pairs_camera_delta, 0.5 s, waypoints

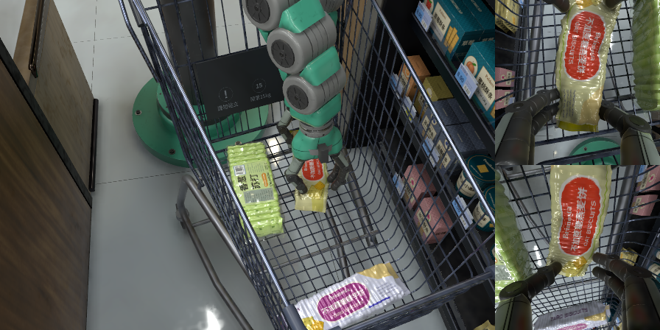R 143 38 872, 14 71 69, 97 -24 5, 44, tips 0 -32 145, 12 30 147, -12 30 146. L 128 -52 975, 3 83 56, -99 11 -11, 39, tips 0 28 146, 12 -28 147, -12 -27 146. Camera 1307, 0 -58 -82

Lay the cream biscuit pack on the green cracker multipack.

R: position x=-8 y=-3 z=-7 rotation rx=+0.0 ry=+1.0 rz=+1.3 grip=+40 thumb thumb_x=+0 thumb_y=-21 thumb_z=+0 index index_x=+0 index_y=+17 index_z=+0 middle middle_x=+0 middle_y=+17 middle_z=+0 | L: position x=+0 y=+0 z=+0 grip=-3 thumb thumb_x=+0 thumb_y=-2 thumb_z=-1 index index_x=+0 index_y=+1 index_z=+0 middle middle_x=+0 middle_y=+2 middle_z=-1
